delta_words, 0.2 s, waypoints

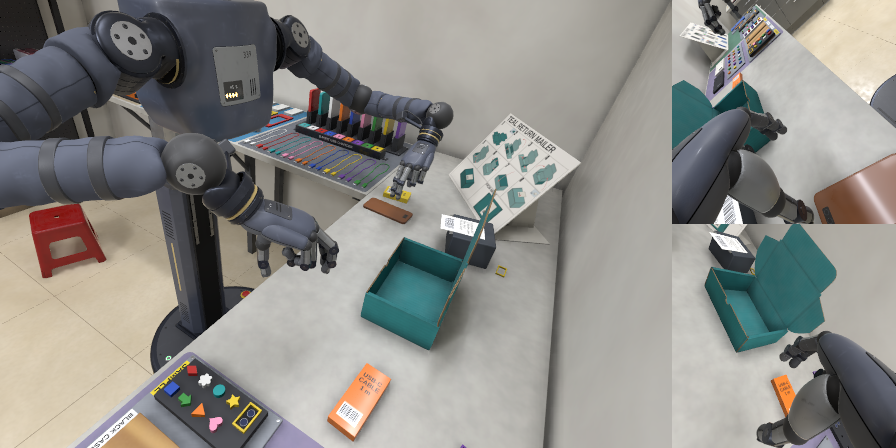R -21 373 420, 14 99 2, 98 -14 15, 78, tips 15 0 124, 24 94 126, 6 93 125, -9 40 66, -21 39 60. L 243 446 870, -4 100 -7, 53 8 84, 90, tips 15 6 125, 24 -99 126, 6 -100 125, -10 -40 66, -21 -39 60. Base. Camera 1414, 7 56 83, 99 -12 0

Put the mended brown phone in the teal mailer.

R near 1t500500500i500500500m500500500r500500500l500500500 L left 12 down 5 away 44 tipaway 1 cw 1 close 1t500500500i500499500m500500500r500500500l500500500 B500500500
